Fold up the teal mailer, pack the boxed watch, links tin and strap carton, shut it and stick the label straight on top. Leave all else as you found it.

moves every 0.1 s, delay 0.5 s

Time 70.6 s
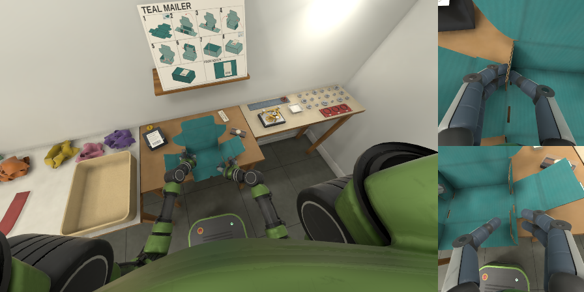C559 R510692340477564573595500530034t500474645i512525646m488525647e563649222 L453701356476563574595500530000t500502643i512490646m488488648e444655224

R500500498
hold
hold
L501507499i500519492
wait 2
R499507500t500505500i500495500m500495500 L501508498t500476485i500521491m500527486
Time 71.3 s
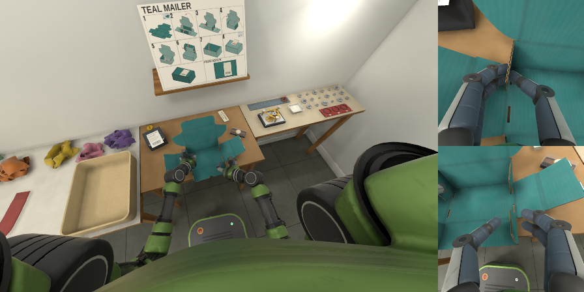C559 R510692339477564573595500530034t500474645i512525646m488525647e563649221 L453701356476563574595500530000t500502643i512490646m488488648e444655224

R499514500 Lt500476484i500522490m500527485
R499519500t500505500m500495500 L502509497
R500519500t500505500i500495500m500495500 L502509497
R503514501t500505500i500495500m500495500
R505509502t500505500m500495500
R507505503t500505500i500495500m500495500
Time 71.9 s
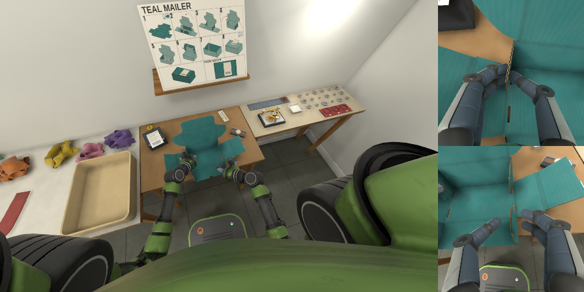C559 R510694339477564573595500530027t500478645i512522646m488522647e563649222 L453701356476563574595500530000t500502643i512490646m488488648e444655224

R508503503t500505500i500495500m500495500
Rt500505500i500495500m500495500
Rt500505500i500495500m500495500
Rt500505500i500495500m500495500
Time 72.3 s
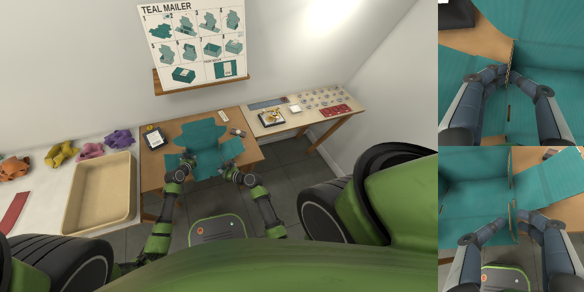C559 R511699339477564573595500530016t500483645i512517646m488517647e562649222 L453701356476563574595500530000t500502643i512490646m488488648e444655224

Rt500505500i500495500m500495500
Rt500504500i500495500m500495500
Rt500505497i500496498m500496498
Rt500516491i500488494m500488494
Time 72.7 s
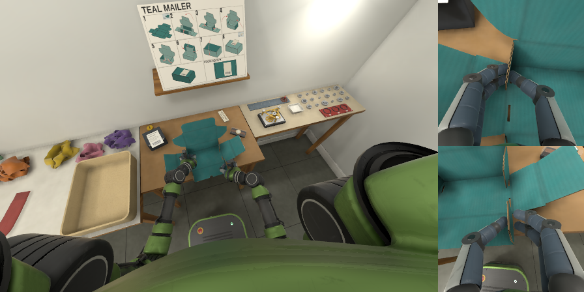C559 R513700340477564573595500530005t500489646i512511647m488511647e561649222 L453701356476563574595500530000t500502643i512490646m488488648e444655224

Rt500525484i500481490m500480489 Lt500476484i500521491m500528485
Rt500527483i500479489m500478488
R500499501499500500500
R499497504493500498500i500479488
R497494507487500496500t500525484
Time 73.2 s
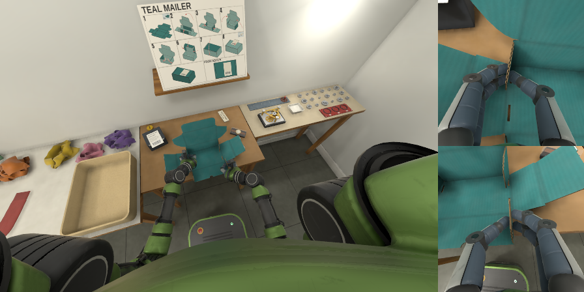C559 R513700340477564573595500530000t500492646i512508647m488508647e561649222 L453701356476563574595500530000t500502643i512490646m488488648e444655224

R496492510482500494500 L501507499
R497492511479500494500
R497493513479500494500
R496494513479500494500
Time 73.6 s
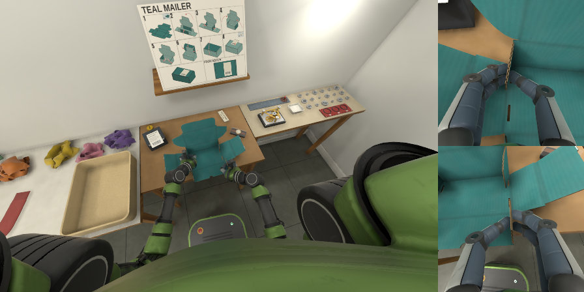C559 R513700340477565573595500530000t500494644i512508646m488507646e561649223 L453701355476563574595500530000t500502643i512489646m488488648e444655224

R496495513479500493500
R495495513478500493500i500481490m500477487
R495496514478500493500
R495497514478500494500
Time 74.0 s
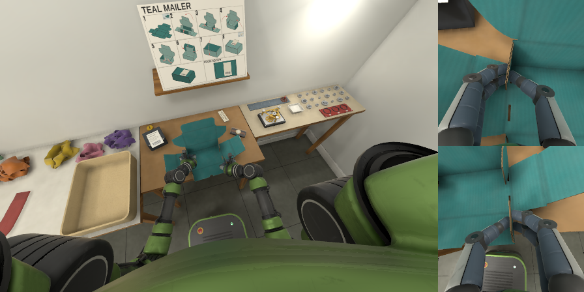C559 R512698343481577561595500530000t500494644i512507645m488507646e559652231 L453701356476563574595500530000t500502643i512489646m488488648e444655224

R495498514478500494500
R495499513479500494500
R496499510485500495500
hold
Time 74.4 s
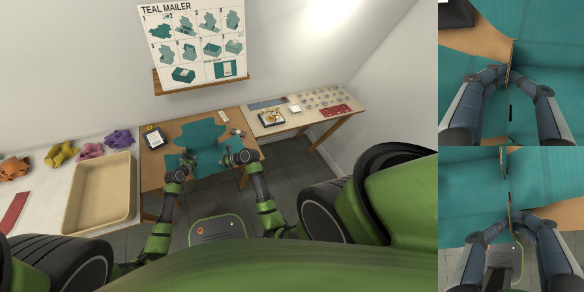C559 R511696347488592538595500530000t500494644i512506645m488508647e554656251 L453701355476563574595500530000t500502643i512489646m488488648e444655224

Ri500482491m500476486
hold
Li500520492m500529484
hold
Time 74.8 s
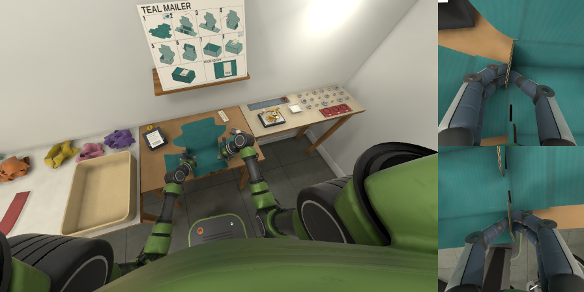C559 R509696351495599515595500530000t500494644i512506645m488508647e550656267 L453701355476563574595500530000t500502643i512489646m488488648e444655224

R500502501499499501500t500521488i500486494m500480489 L501507499497499499500t500480487i500516494m500525486
R501504504500497501500t500517491i500489496m500483491 L501506499497497499500t500483490i500513495m500523488
R501505509500496501500t500515493i500490497m500484493 L501506499497496498500t500485492i500511497m500521490
R498506513501497500500t500513494i500492497m500486493 Lt500487493i500510497m500519490
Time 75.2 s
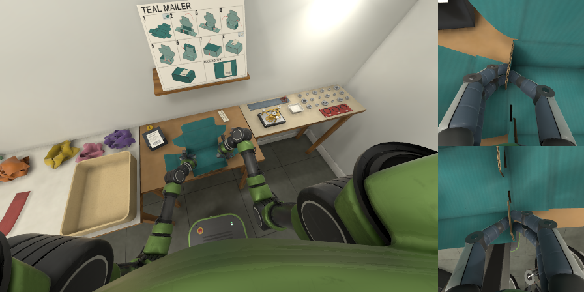C559 R509696351497599511595499530000t500494644i512506645m488508647e550655269 L453701355476563574595500530000t500502643i512489646m488488648e444655224

R495506516501499500500t500512494i500492497 Lt500488494i500509498m500519491
R493509517t500511495i500493497m500487494 L500505499498500499500t500489495i500508498m500518492
R493512517502500501500t500510495m500489495
R494515516t500510496i500493497m500489496 Lt500490495m500517492
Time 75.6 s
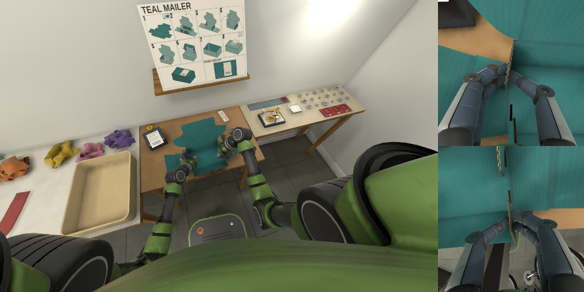C559 R510696353496599511595500533000t500493644i512507645m488509647e549655270 L453702355474564573595501533000t500502643i512489647m488488649e443655224

R494518514502500501500t500509496 L501505500501500500500i500507498
R495520512502500501500m500489496 L501506499505500501500
R496518509502500501500 L501506499509500503500t500490496
Rt500508497 L500507498511500503500m500516493
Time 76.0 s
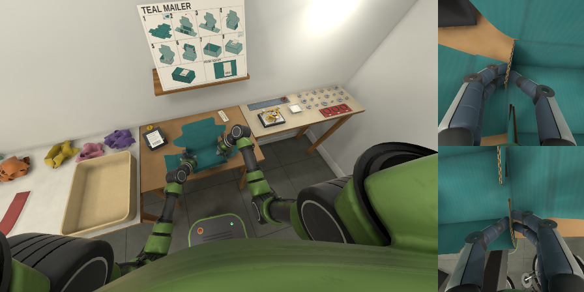C559 R508698358496599512594500534000t500493644i512508646m488508646e548654275 L453702355474564572594500533000t500502643i512489647m488488649e443655224

L500507498513500504500t500491496
L500507499513500504500
Rm500490496 L500506499510500503500
L500507499506500502500
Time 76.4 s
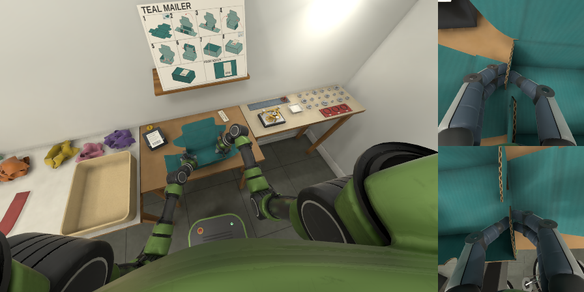C559 R506702363495599514594500534000t500493644i512508646m488508646e547654278 L453702355473559576594500533000t500502643i512488648m488488648e443655222

Lt500492497i500511495m500514495
L501506500
hold
R500503498
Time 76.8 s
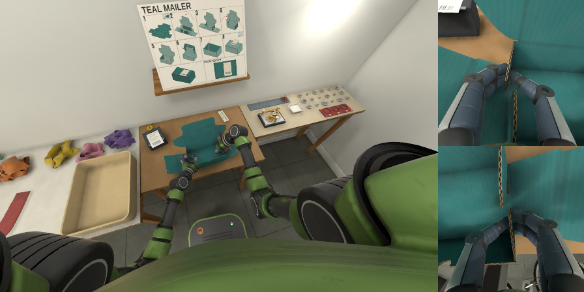C559 R506703364495599515594500534000t500493645i512508646m488508646e547654278 L453702355471547583594500533000t500503644i512488648m488488648e442655220

Rt500507497i500495498m500493498
R500502498t500502499i500498499m500497499
R500500498t500499500i500501500m500501500
R500499498t500498500i500502500m500502500
